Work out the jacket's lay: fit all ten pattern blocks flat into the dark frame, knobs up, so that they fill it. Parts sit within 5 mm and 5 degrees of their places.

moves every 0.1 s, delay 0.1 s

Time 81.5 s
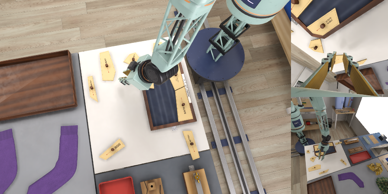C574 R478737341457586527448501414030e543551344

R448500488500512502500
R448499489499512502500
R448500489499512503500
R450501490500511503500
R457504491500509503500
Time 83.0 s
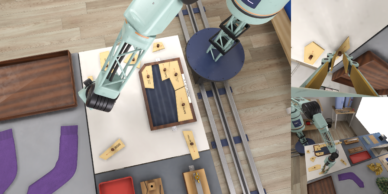C574 R437748333467585541422501437030e526588348

hold
R500500500500500500470
hold
hold
hold
hold
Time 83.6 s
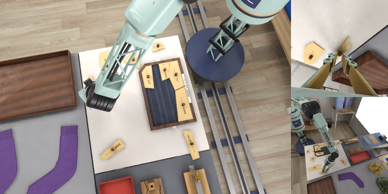C574 R437748333467585541422500437014e526588348

hold
R500494500
R500482500
R502474499499497500500
R507476498500491499500
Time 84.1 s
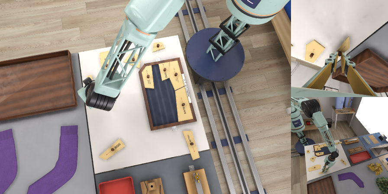C574 R438742332466585540423499436013e527582348

R512483497500485499500
R515490495501483500500
R518494494501482500500
R519498493501481499500
R519499493500481498500
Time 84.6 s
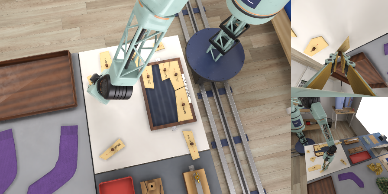C574 R444737330455584530444500417013e531568348

R519500494500481498500
R518500494500481499500
R519500494500480499500
R519500494500481499500
R517500494499482499500
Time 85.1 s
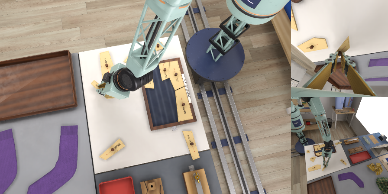C574 R454737326448585513477501403013e535559348

R517500494499482499500
R517501494500482499500
R516501494500482499500
R516500494500481499500
R517499494499481499500
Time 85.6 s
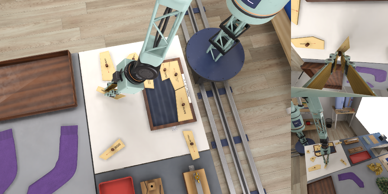C574 R463737323447585496510501400013e536553351

R518499493499480499500
R517501493499480499500
R517501493499480499500
R517500493499480499500
R518499493499479499500
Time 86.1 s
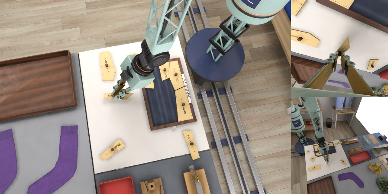C574 R473737319452585477544501410013e534550355

R517499493499479499500
R517500493499479498500
R517500493499479498500
R517500493499479499500
R517499493499479499500
